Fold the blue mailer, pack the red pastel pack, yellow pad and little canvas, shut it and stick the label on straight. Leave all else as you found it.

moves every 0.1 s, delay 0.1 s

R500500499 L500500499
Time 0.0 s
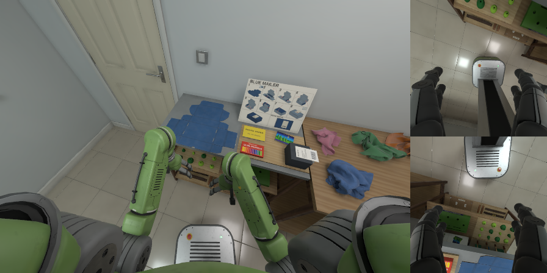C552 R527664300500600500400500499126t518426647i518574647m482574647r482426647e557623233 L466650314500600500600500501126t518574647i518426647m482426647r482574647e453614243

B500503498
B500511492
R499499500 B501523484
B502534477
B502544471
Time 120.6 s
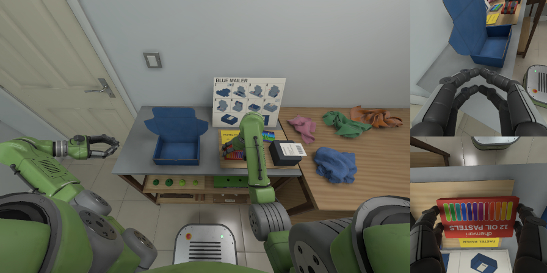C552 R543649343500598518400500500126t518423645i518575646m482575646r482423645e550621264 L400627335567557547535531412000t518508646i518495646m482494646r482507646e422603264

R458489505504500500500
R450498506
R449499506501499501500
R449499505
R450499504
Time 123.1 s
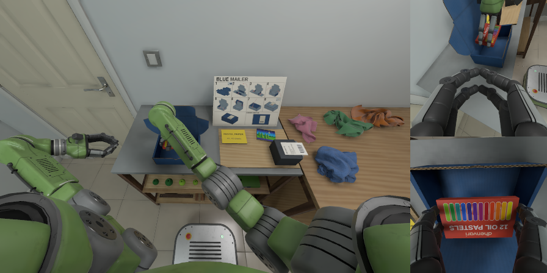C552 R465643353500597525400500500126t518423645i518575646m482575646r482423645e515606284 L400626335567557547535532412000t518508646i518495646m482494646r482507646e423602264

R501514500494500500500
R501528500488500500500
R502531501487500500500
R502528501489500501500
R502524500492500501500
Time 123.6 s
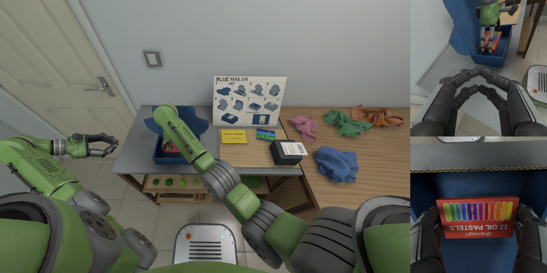C552 R465654353500600509400500500126t518423645i518575646m482575646r482423645e514605288 L400626335567557548535532412000t518508646i518495646m482494646r482507646e423602263

R502520499494500500500
R501516498496500500500
R501513499498500501500
R501508499
hold
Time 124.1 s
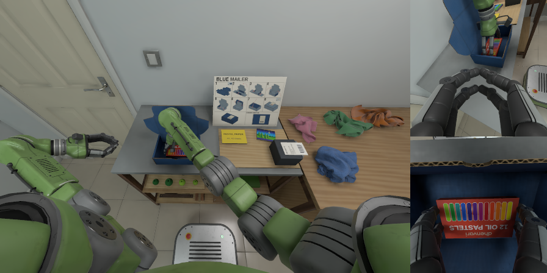C552 R465665353500600500400500500126t518423645i518575646m482575646r482423645e514605292 L400626335567557548535532412000t518508646i518495646m482494646r482507646e423602263

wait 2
Rt500508503i500487504m500489504r500512504
Rt499500500i500500501m500500501r500500501
Rt500499500i500501500m500501500r500499500
Rt500499499i500501499m500501500r500499499
Rt500498499i500501499m500501499r500499498
Rt500498499i500502499m500502499r500498498
Rt500493496i500508495m500508495r500492494
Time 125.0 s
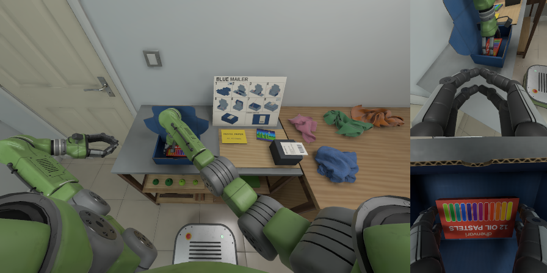C552 R465665353500600500400500500126t518420643i518577645m482577645r482420644e514606292 L400626335567557547535532412000t518508646i518495646m482494646r482507646e423602264

Rt500490493i500512492m500512492r500487492
R501499499t500487489i500516489m500516489r500483489
Rt500488489i500515489m500515489r500485490
Rt500492493i500510493m500510493r500492495
Rr500498498
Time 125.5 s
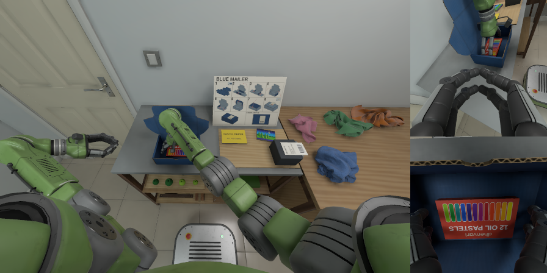C552 R465665353500600500400500500126t518407634i518591636m482591636r482405634e514606292 L400626335567557547535532412000t518508646i518495646m482494646r482507646e423602264

Ri500503498
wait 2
Rr500499499
R501492499501500500500
R501479499504500500500
R501470498507500500500
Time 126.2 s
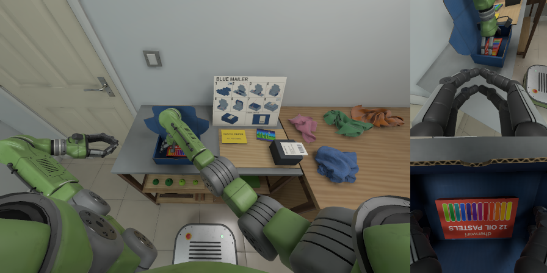C552 R465664353500600501400500500126t518401629i518597632m482597632r482403632e514605292 L400626335567557547535532412000t518508646i518495646m482494646r482507646e423602263

R501468497510500500500
R501467497512500500500 Lr500496498
R501467497512500499500
R512475495510500499500
R533488491
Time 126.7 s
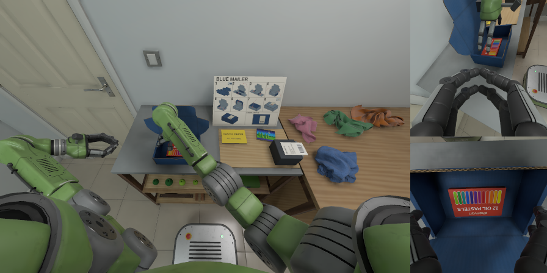C552 R465649353499598517400499500126t518401629i518598632m482597632r482403632e515605285 L400626335567557547535532412000t518508646i518495646m482494646r482507646e423602264

R549498490
R554500491
R555500494
R555501496
R554501498
